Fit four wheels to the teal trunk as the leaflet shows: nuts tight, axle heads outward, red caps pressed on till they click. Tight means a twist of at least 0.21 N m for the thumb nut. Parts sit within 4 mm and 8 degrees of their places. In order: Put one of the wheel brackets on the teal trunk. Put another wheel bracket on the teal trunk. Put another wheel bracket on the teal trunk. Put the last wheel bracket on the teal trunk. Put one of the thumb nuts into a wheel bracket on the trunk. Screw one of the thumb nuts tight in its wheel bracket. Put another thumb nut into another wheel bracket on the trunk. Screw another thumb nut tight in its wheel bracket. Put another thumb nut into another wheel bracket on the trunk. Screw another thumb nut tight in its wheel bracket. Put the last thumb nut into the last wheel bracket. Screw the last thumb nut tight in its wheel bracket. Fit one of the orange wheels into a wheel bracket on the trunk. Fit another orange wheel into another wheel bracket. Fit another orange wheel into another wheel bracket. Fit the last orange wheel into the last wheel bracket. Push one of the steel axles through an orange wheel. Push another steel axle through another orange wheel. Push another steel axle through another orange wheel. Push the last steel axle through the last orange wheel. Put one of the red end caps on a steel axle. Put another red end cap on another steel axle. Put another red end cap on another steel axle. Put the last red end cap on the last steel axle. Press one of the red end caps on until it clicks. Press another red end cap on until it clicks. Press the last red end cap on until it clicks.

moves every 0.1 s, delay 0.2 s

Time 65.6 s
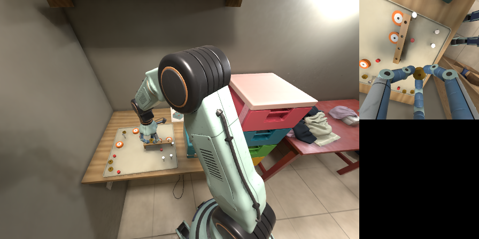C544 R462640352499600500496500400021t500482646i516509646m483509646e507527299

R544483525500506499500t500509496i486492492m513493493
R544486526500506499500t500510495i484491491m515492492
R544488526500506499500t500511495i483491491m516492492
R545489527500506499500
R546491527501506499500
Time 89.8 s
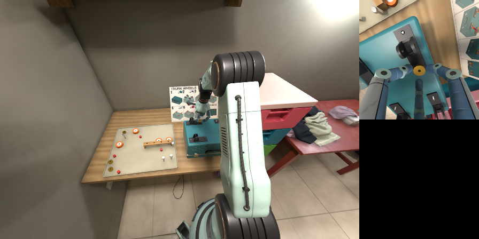C544 R535641395500600501572500569033t500475647i521513646m479512646e534533321

R500500500499443500500
R500500500499443501500
R500500500500442501500
R500500500500443500500
R500500500500444500500
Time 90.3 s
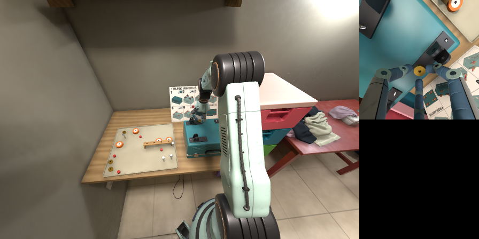C544 R535641395500600500462500593033t500475647i521513646m479513646e534533321

R500500500500442501500
R500500500500443501500
R500500500500443500500
R500500500500443500500
R500500500500443500500
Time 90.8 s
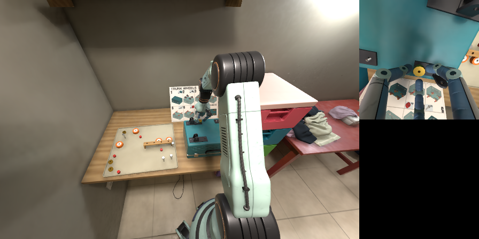C544 R535641395499600500400499509033t500475647i521513646m479513646e535533321

R500501500500443500500
R500502500500443501500
R500502500500448501500
R500501500501467500500
hold
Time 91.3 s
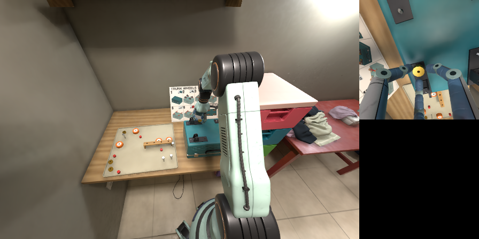C544 R535641395500600499446499416033t500475647i521513646m479512646e534534321

R500500500500499500500
Ri501500501
Rt500505500i497498501m503498501
R500502500
R500505501t500505500i495497500m504498500
